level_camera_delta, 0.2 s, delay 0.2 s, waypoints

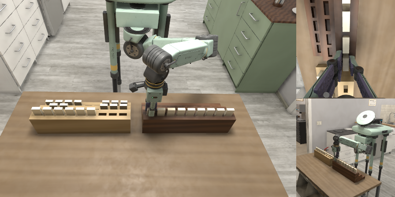R 53 613 495, 0 100 0, 5 0 -100, 15. Base. Camera 742, 5 74 67, 100 -7 0

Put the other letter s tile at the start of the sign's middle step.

R500493500500499500503 B500500500
